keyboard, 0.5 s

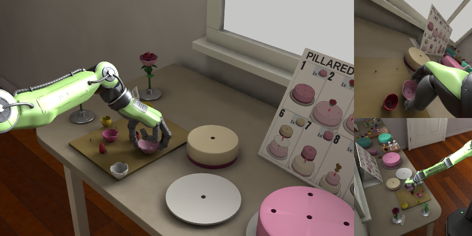R -78 699 1012, 2 100 0, 99 -2 -11, 51, tips 15 13 124, 24 80 125, 6 79 125, -10 40 66. Base. Camera 734, 0 52 85, 100 0 0

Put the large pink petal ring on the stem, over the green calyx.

> a2 r21 w2 e3 x17 thumb 0 1 0 index 0 -1 0 ring 0 0 -2
